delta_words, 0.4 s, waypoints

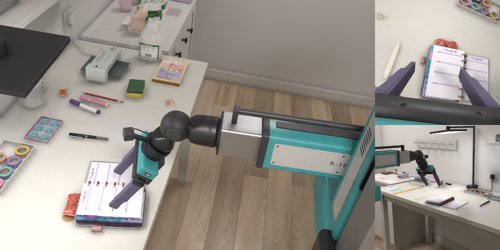R -116 825 782, -53 85 6, -3 -8 100, 103. Camera 962, 5 61 79, 100 -9 0

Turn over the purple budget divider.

R right 31 up 12 away 7 tipnear 2 cw 2 tipright 3 open 7
